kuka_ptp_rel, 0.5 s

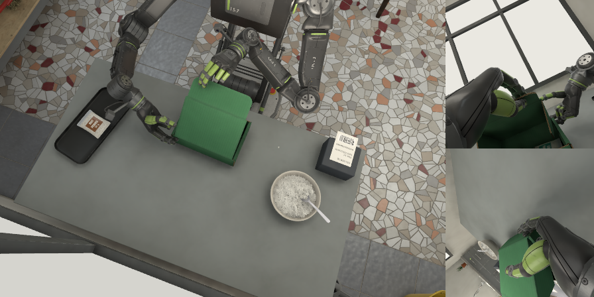R joints 48 34 -33 81 94 -71 110, 576 -95 119, 8 100 6, 28 3 -96, 74, tips 15 3 125, 24 91 125, 7 92 125, -10 40 66, -21 39 60. L joints 52 17 -80 138 -38 -92 73, 412 -44 209, 82 -31 -48, -49 3 -87, 0, tips 16 -41 124, 23 -53 125, 8 -53 125, -10 -43 56, -22 -42 51. Torso joints 329. Base. Camera 893 154 1134, -30 -7 -95, -34 94 4

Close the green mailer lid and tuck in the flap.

R: PTP_REL {A1 -0.04, A2 0.06, A3 0.00, A4 0.14, A5 0.01, A6 0.04, A7 0.06}
R: GRIP(71.8)
R: SET_middle({middle_x 0.1, middle_y -1.2, middle_z 0.0})
L: PTP_REL {A1 1.17, A2 0.56, A3 0.09, A4 -1.53, A5 -3.49, A6 2.93, A7 0.57}
